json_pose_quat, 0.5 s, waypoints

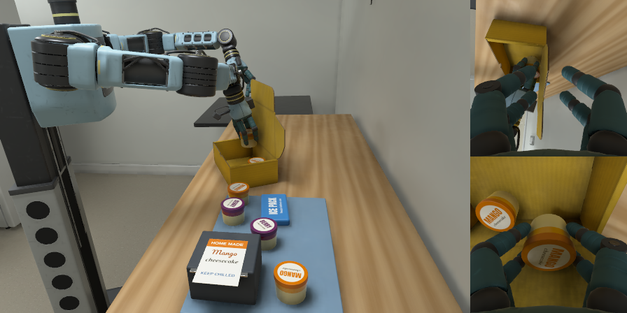R 530 54 108, 26 1 -97, -4 100 0, 40, tips 19 -28 131, 19 28 131, -19 29 131, -19 -29 131. L 560 211 231, 10 -55 -83, 98 18 0, 30, tips 19 23 131, 19 -23 132, -19 -23 131, -19 23 131. Base. Camera 258 -965 474, 20 90 -38, 97 -24 -6
{"right": {"position": [0.530, 0.054, 0.108], "rotation": [0.131, -0.019, 0.991, 0.002], "gripper": 0.040, "thumb": [0.019, -0.028, 0.131], "index": [0.019, 0.028, 0.131], "middle": [-0.019, 0.029, 0.131], "ring": [-0.019, -0.029, 0.131]}, "left": {"position": [0.560, 0.211, 0.231], "rotation": [0.223, 0.613, 0.734, -0.187], "gripper": 0.030, "thumb": [0.019, 0.023, 0.131], "index": [0.019, -0.023, 0.132], "middle": [-0.019, -0.023, 0.131], "ring": [-0.019, 0.023, 0.131]}, "base": [0.000, 0.000, 0.000]}

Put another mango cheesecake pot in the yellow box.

{"right": {"position": [0.531, 0.053, 0.041], "rotation": [0.132, -0.019, 0.991, 0.003], "gripper": 0.025, "thumb": [0.019, -0.019, 0.129], "index": [0.019, 0.016, 0.128], "middle": [-0.019, 0.015, 0.128], "ring": [-0.019, -0.014, 0.127]}, "left": {"position": [0.560, 0.212, 0.231], "index": [0.019, -0.024, 0.131]}}
